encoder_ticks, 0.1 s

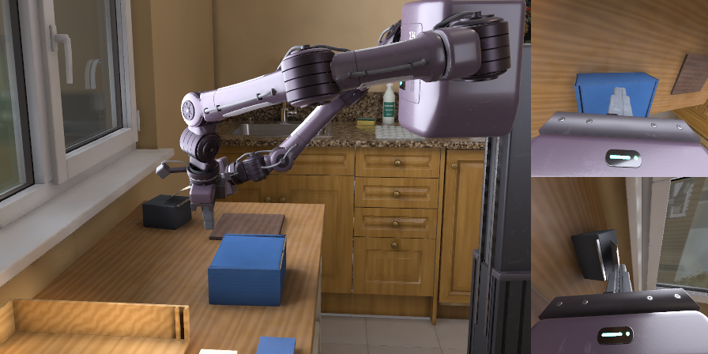R joints 39 61 -84 66 29 -22 2, 631 -547 129, 89 -33 -31, 29 -11 95, 0. L joints 82 7 -102 56 -61 15 134, 567 -41 163, -5 -34 -94, -13 -93 34, 0. Torso joints 901. Base. Camera 502 1345 588, -4 -97 -23, -100 5 -1
2489,2747,1087,2795,2375,1799,2072,0,2983,2131,892,2690,1352,2219,3571,0,901,0,0,2048

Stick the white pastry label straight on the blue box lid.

2483,2824,1092,2931,2387,1746,2044,0,2983,2131,891,2689,1352,2220,3570,0,901,0,0,2048
